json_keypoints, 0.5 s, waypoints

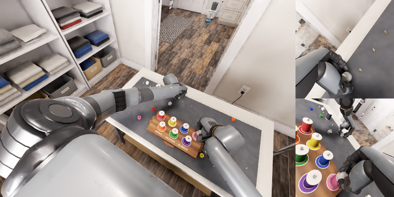R 479 -41 101, 0 0 -100, 88 48 0, 17, tips 17 28 123, 25 60 125, 6 63 125, -14 42 56. L 693 161 29, 1 1 -100, -93 37 0, 33, tips 17 -21 124, 26 -70 125, 6 -72 124, -13 -41 67. Camera 113 41 723, 50 34 -80, 55 -83 0
{"right": {"points": [479.3, -41.3, 220.7, 463.0, -50.1, 100.8, 495.1, -32.4, 100.7], "thumb": [16.6, 28.1, 123.3], "index": [24.6, 59.8, 125.4], "middle": [5.6, 62.6, 124.7], "ring": [-13.5, 42.2, 56.4]}, "left": {"points": [691.8, 160.0, 148.7, 667.7, 170.8, 28.7, 717.3, 151.1, 28.8], "thumb": [16.6, -21.2, 123.9], "index": [25.7, -70.5, 124.9], "middle": [5.6, -71.7, 124.4], "ring": [-13.1, -40.5, 66.7]}}

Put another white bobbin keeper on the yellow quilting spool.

{"right": {"points": [479.0, -41.5, 227.0, 457.9, -52.8, 107.1, 499.8, -29.9, 107.0], "thumb": [16.3, 21.5, 123.5], "index": [25.8, 68.5, 125.3], "middle": [5.6, 70.1, 124.8], "ring": [-13.5, 41.2, 58.4]}, "left": {"points": [691.5, 160.0, 150.3, 677.2, 167.2, 30.2, 708.9, 154.9, 30.5], "thumb": [16.6, -31.6, 123.9], "index": [24.2, -59.2, 125.0], "middle": [5.6, -62.0, 124.4], "ring": [-13.2, -40.5, 66.8]}}
